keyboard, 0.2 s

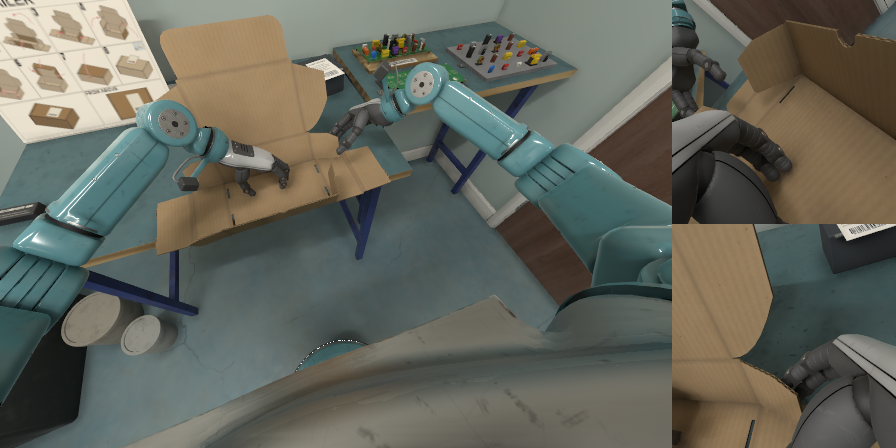R 1 373 446, -68 58 -45, -27 38 88, 63, tips 15 8 124, 21 87 126, 4 85 126. L -169 422 352, -2 100 7, -94 1 -33, 58, tips 18 -11 124, 21 -84 125, 4 -85 125. Base. Camera 1220, 0 86 51, 100 0 0

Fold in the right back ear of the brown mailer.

R> a14 r11 s23 k6 q1 j3 x1 index 0 -1 0 L> x15 thumb -1 2 0 index 0 -2 0
